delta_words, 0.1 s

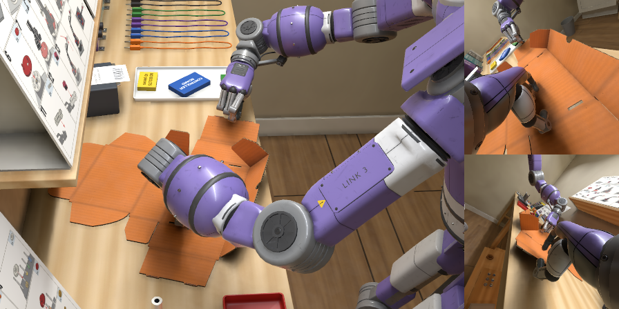R 32 880 1233, -19 89 -42, -21 -46 -87, 12, tips 17 27 106, 18 65 107, 6 43 74, -10 40 66. L -53 911 968, -2 100 -1, -26 -2 -97, 30, tips 16 -16 107, 16 -78 107, 6 -44 74, -10 -40 66. Base. Camera 909, 2 62 79, 100 -4 0

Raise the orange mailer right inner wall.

R left 5 up 12 near 14 tipaway 5 cw 2 tipleft 1 close 3t500502499i500500500m500500500r500500500 L down 21 near 8 tipnear 2 open 5t499502500i498494507m500500499r500500501
